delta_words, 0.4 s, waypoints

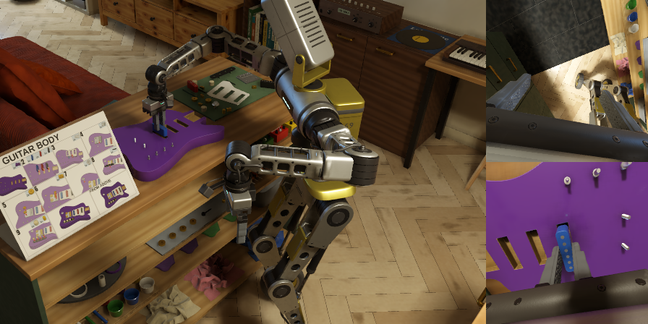R -264 1107 1731, 0 100 0, -66 0 -76, 17. L 21 954 1043, 0 100 0, -24 0 97, 110. Base. Camera 1189, 3 59 81, 100 -4 0

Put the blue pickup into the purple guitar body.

R down 15 tipaway 0 close 17 L right 0 B500500500
